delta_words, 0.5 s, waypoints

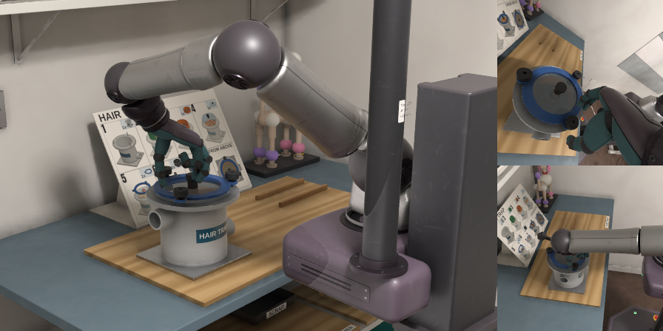R -135 466 1431, 0 100 1, 85 0 52, 59, tips 15 10 124, 24 84 125, 6 84 125, -10 41 66, -21 39 59. Base. Camera 685, 0 29 96, 100 0 0

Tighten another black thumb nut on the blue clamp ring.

R right 1 up 89 tipaway 6 ccw 30 tipleft 6 open 1t500500500i500501500m500500500r500500500l500500500 B500500500
